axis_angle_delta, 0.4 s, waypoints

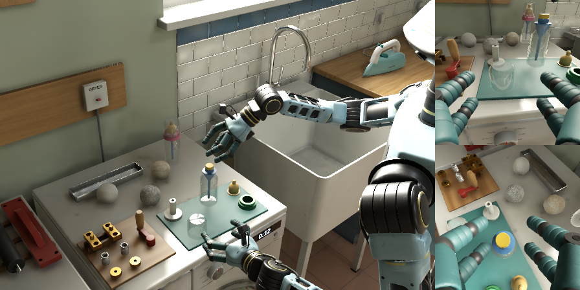R 595 -57 1050, 55 46 -70, 64 -77 0, 44, tips 19 -30 131, 19 30 131, -19 29 131, -19 -30 131. L 459 131 933, 86 -47 -20, -47 -88 1, 75, tips 19 46 131, 19 -46 131, -19 -46 131, -19 46 131. Base. Camera 67 909 1785, 39 -74 -55, -87 -49 3

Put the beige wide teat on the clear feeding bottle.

right position: -3.5 -7.0 -10.4; rotation: 0.31 -0.40 -0.86 9.2; gripper: 4.4; thumb: 0.0 0.0 0.0; index: 0.0 0.0 0.0; middle: 0.0 0.0 0.0; ring: 0.0 0.0 0.0
left position: 0.0 -0.1 0.0; rotation: 0.84 -0.20 0.50 0.1; gripper: 7.5; thumb: 0.0 0.0 0.0; index: 0.0 -0.1 0.0; middle: 0.0 -0.1 0.0; ring: 0.0 0.1 0.0
